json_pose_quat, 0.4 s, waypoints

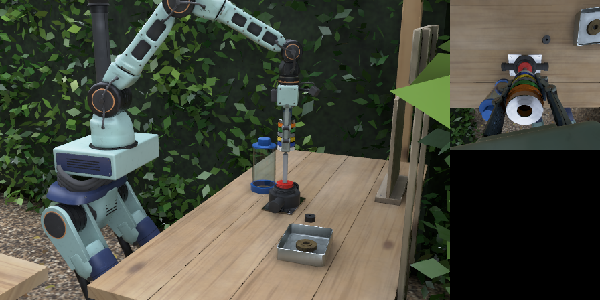R 536 186 967, -1 0 -100, 18 -98 0, 51. Base. Camera 877 -1241 1344, -34 90 -26, 93 35 -1
{"arm": {"position": [0.536, 0.186, 0.967], "rotation": [0.000, -0.996, -0.090, 0.006], "gripper": 0.051}, "base": [0.000, 0.000, 0.000]}

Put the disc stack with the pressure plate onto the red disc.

{"arm": {"position": [0.536, 0.186, 0.913], "rotation": [0.000, -0.996, -0.090, 0.005], "gripper": 0.042}}
